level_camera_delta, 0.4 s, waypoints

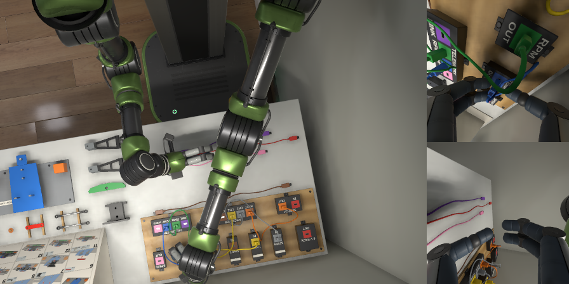R 2 1287 66, 94 25 24, 23 -97 11, 13, tips 0 -16 129, 12 15 130, -12 15 131. L -98 1370 -252, -41 91 10, 45 29 -84, 19, tips 0 19 130, 12 -18 131, -12 -17 131. Base. Camera 1401, 0 100 8, 100 0 0

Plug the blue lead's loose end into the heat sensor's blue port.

R500500500500500500501t500500500i500500500m500500500 L500499502501499502501t500500501i500500500m500500500 B500500500
